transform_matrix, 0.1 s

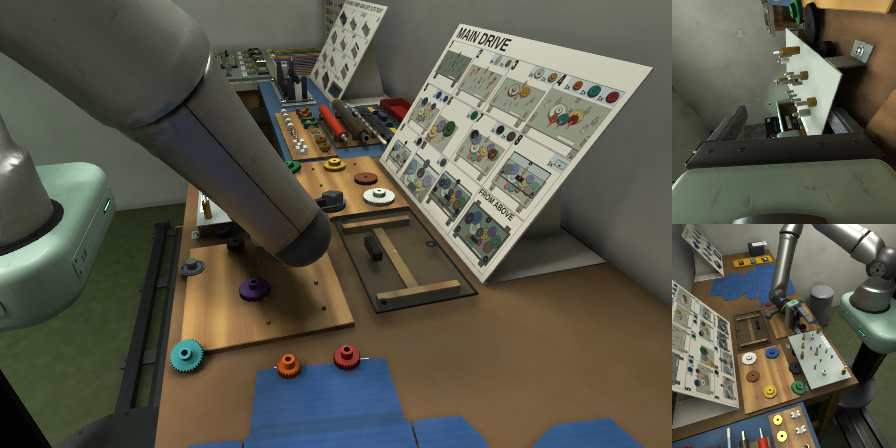R 355 66 75, -25 96 -16, 4 -15 -99, 109. Base. Camera 363 -538 362, 19 83 -53, 97 -24 -2
matrix: 0.968 0.045 -0.247 0.355 0.251 -0.154 0.956 0.066 0.005 -0.987 -0.160 0.075; gripper: 0.109
base: 0.000 0.000 0.000

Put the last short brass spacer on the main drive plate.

matrix: 0.968 0.059 -0.245 0.359 0.252 -0.204 0.946 0.052 0.006 -0.977 -0.213 0.072; gripper: 0.110
